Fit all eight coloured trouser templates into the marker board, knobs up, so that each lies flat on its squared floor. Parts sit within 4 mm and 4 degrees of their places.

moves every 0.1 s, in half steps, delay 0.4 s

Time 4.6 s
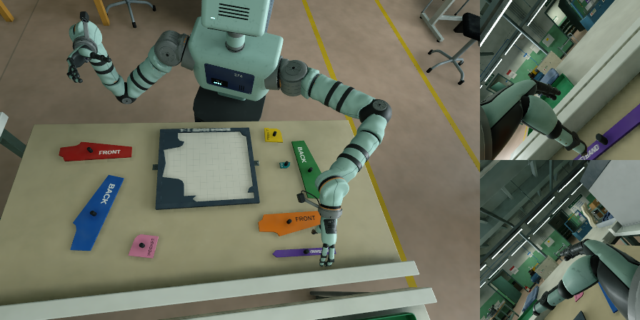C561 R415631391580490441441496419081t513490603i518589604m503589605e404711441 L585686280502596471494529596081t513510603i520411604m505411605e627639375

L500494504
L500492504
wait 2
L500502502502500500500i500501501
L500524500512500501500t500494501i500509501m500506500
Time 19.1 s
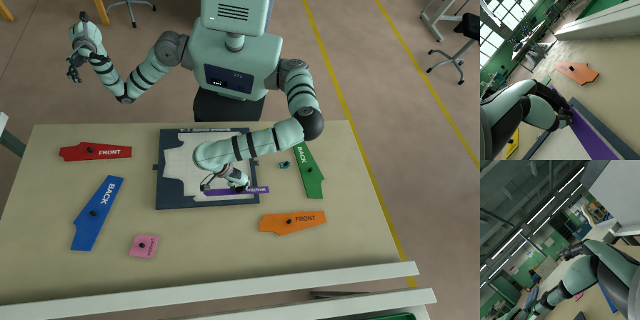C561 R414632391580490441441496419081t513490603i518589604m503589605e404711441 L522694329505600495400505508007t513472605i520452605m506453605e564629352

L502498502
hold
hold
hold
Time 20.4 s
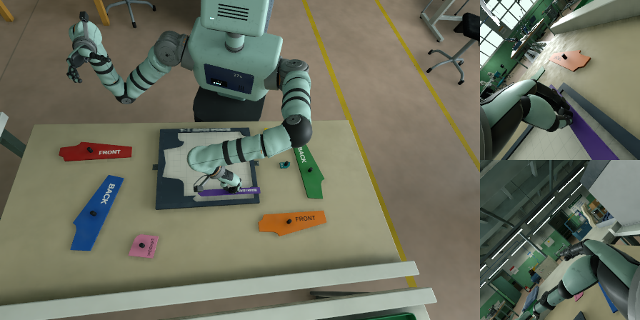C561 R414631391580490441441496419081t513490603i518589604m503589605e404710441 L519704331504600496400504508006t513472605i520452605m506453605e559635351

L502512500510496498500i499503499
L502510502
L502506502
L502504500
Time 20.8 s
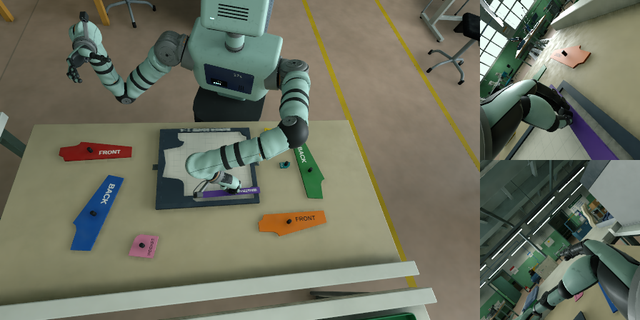C561 R414632391580490441441497419081t513490603i518589604m503589605e404710441 L519706331506600506400506504006t513472605i520452605m506453605e557637351

L496500496
L490498492
L488498489
L488496489
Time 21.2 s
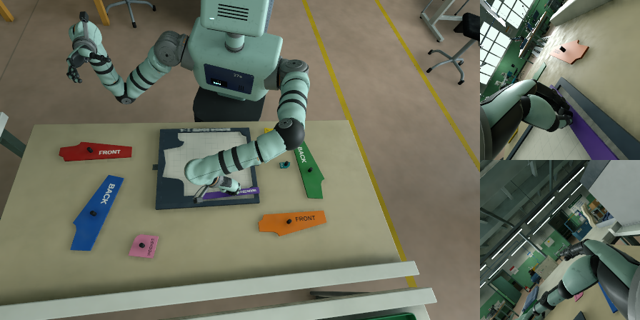C561 R414631391580490441441496419081t513490603i518589604m503589605e404710441 L519709331507599510400507503006t513472605i520452605m506453605e555639351

L490496490
L490498492500502500500
L490498496500504502500
L492498498
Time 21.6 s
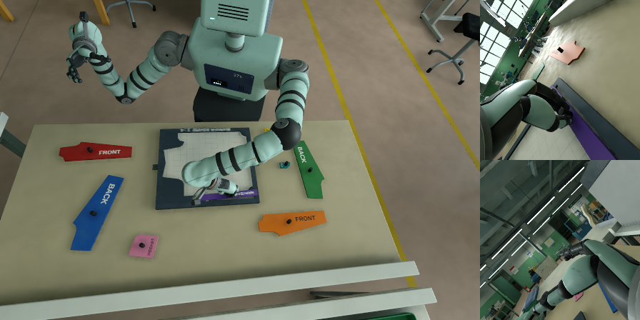C561 R414631391580490441441496419081t513490603i518589604m503589605e404710441 L516710329507599511400507503006t513472605i520452605m506453605e553640351

L498500500494504504500
L500504500492504506500t501493498i499504499m499507497
Lt500498500i500501500m500503499
L500500500498500502500t500501500i500500499m501500500
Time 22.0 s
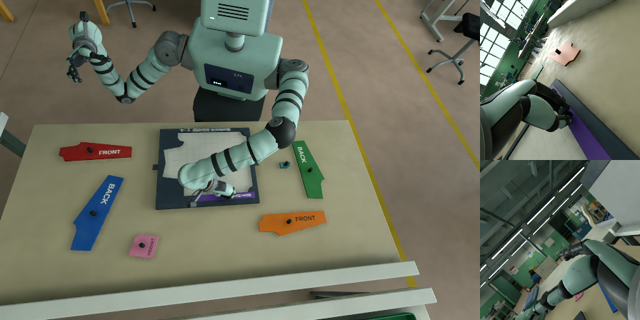C561 R414631391580490441441496419081t513490603i518589604m503589605e404710441 L514710327507599511400506504007t512471605i520452605m506452606e549641352

L500498500498500502500t500502500i500499500m500499500
Lt500503500i500498500m500499500
Lt500503500i500498500m500498500
Lt500506500i500495500m500494499
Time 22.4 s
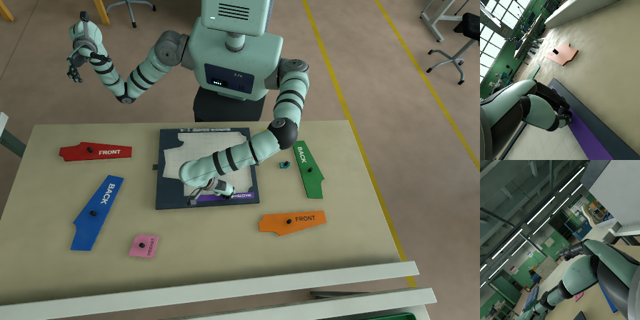C561 R415631391580490441441496419081t513490603i518589604m503589605e404711441 L513710327505600507400504506008t512471605i521450606m506451606e551641352

L502498500t500506500i499493500m500492499
Li499495500m499492499
Lm499497500
Lt501501500
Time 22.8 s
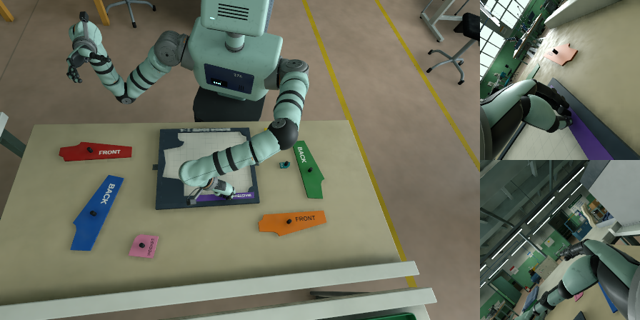C561 R414632391580490441441496419081t513490603i518589604m503589605e404711441 L513710327504600507400504506012t512473605i521448606m506448606e551641351

Lm500502500
hold
hold
L506462500496504502500
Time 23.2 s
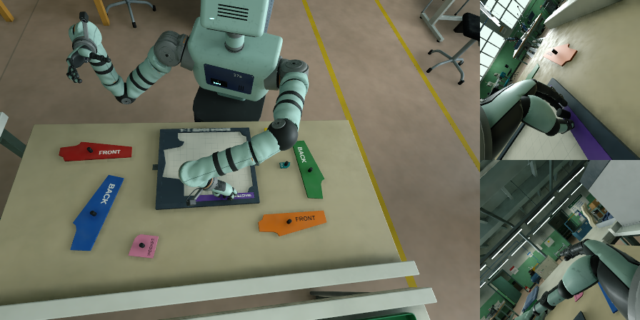C561 R414631391580490441441496419081t513490603i518589604m503589605e404710441 L513710327504600507400504506025t512479605i520442606m505440605e551641351

L516430499490510506500e534454502
L544430492475518511500e578452498
L577448484461528514500e618462498
L597464477459536512500
L606476471464540502500
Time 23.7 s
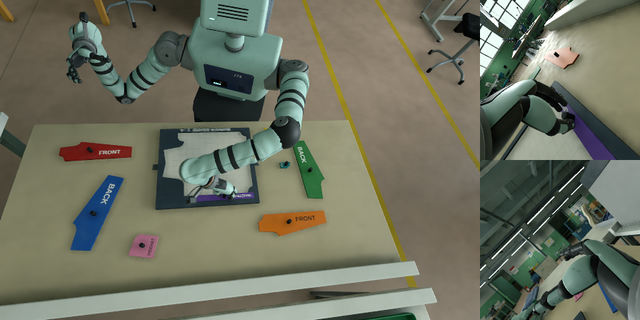C561 R414632391580490441441496419081t513490603i518589604m503589605e404710441 L514703326502600503400502509024t513479605i520442606m505442605e555635352

L610486467474544491500
L614492463489546481500
L616502462503546476500
L614510461515544477500
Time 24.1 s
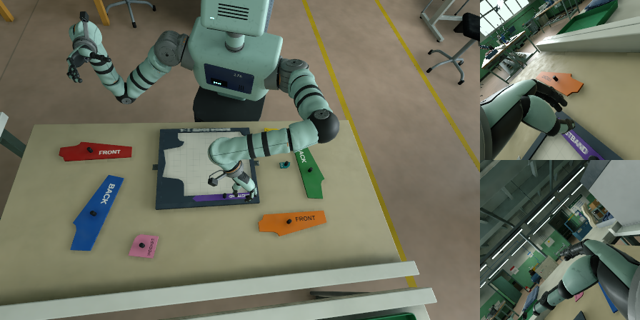C561 R415631391580490441441496419081t513490603i518589604m503589605e404711441 L534695320491596475406500535024t513479605i520442606m505442605e583628353

L606520463527540481500
L592530466535534488500
L563538475530524493500
L535540488518516499500
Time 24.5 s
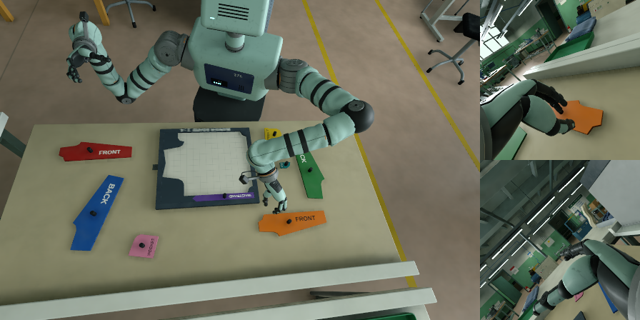C561 R414631391580490441441496419081t513490603i518589604m503589605e404711441 L555695312495597476423512562024t513479605i520442606m505442605e601626359

L512524497508508500500
hold
hold
hold
